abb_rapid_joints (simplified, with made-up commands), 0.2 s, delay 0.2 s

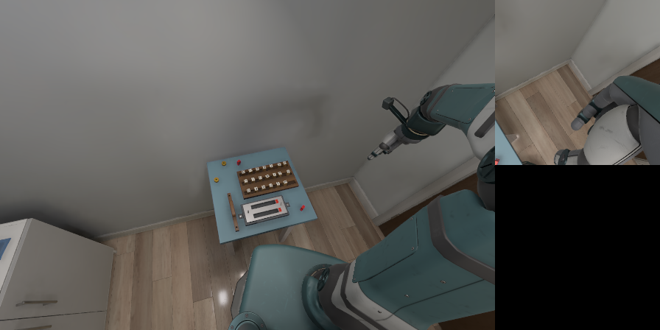R joints 18 6 115 46 27, 475 -108 394, -24 37 -90, 67 -60 -43, 17, tips 15 24 124, 15 69 125, 6 43 74. Torso joints 760. Base. Head 14 56. Camera 9 190 900, 54 14 -83, 25 -97 0
MoveAbsJ [18.4,6.0,114.6,46.4,26.8], v10, fine, tool0;
g_MoveTo 17.4;
Set_thumb [15.4,24.0,124.1];
Set_index [15.4,69.4,124.9];
Set_middle [6.3,43.4,73.8];
Set_torso [759.9];
Set_base [0.0,0.0,0.0];
Set_head [14.4,56.1];

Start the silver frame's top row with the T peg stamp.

MoveAbsJ [2.1,13.5,108.7,52.1,35.9], v400, fine, tool0;
g_MoveTo 19.7;
Set_thumb [15.5,22.4,124.2];
Set_index [15.1,71.0,124.9];
Set_middle [6.0,43.4,73.9];
